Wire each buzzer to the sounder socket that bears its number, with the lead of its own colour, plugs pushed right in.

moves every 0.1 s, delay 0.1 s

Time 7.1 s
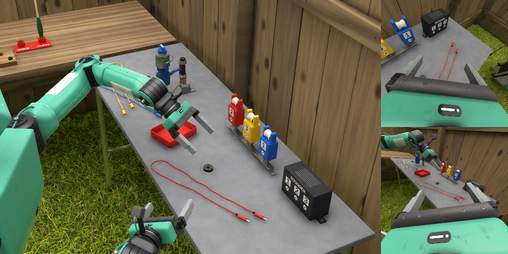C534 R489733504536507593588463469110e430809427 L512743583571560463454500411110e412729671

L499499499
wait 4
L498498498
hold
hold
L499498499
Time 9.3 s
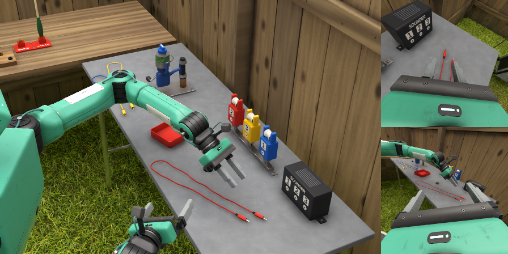C534 R489733504536507593588463469110e429809427 L540764558562562452438500421040e443734652

L515511485500503500500
L507504492
L502501497
hold
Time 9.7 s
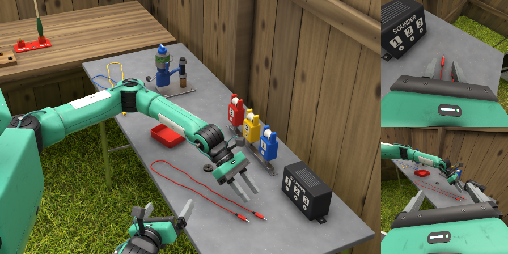C534 R489733504536507593588463469110e429809427 L548770551559562448434500425040e449737645

hold
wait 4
L504507496500500500483
L508517492
L511525490500499500500
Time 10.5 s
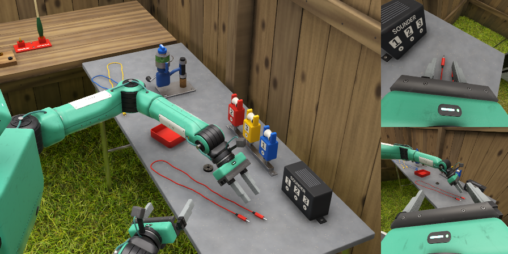C534 R489733504536507593588463469110e429809427 L549771550559562449435500424032e450738644

L512525490
L509521493500499499500
L504515495
L501508498
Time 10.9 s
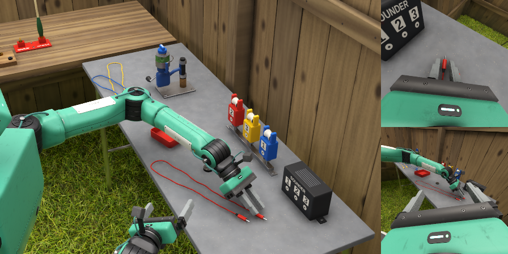C534 R490733504536507593588463469110e429809427 L554782546560562449435500424023e454743639

L500502499
hold
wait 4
L499500499500500500477
Le502497498
